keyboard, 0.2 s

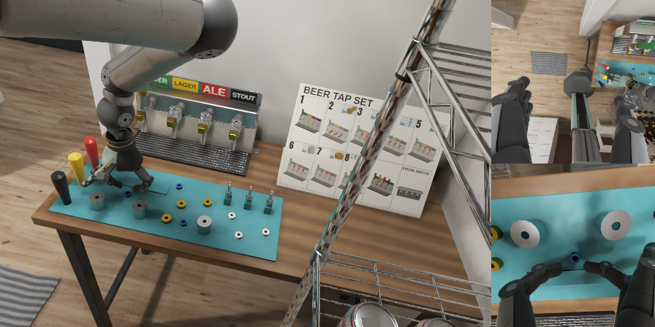R -228 645 592, 0 100 -1, -99 0 17, 29, tips 0 -24 129, 23 103 129, 0 22 131, -23 103 129. L -573 128 760, 0 100 0, 98 0 -17, 126, tips 0 76 145, 23 -74 147, 0 -74 147, -23 -74 147. Base. Camera 671, 8 66 75, 99 -12 0

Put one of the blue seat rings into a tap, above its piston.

R> a1 f2 x1
